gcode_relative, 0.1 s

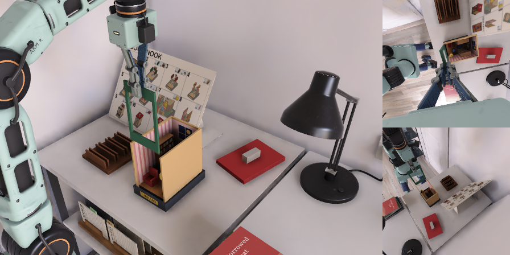R 362 133 374, -1 2 -100, 97 25 -1, 5. Base. Camera -19 -599 817, 48 67 -57, 80 -60 -3

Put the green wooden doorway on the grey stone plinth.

G91 G1 X-0.2 Y-1.3 Z-3.6 A0.7 B0.2 C0.2 S0.0
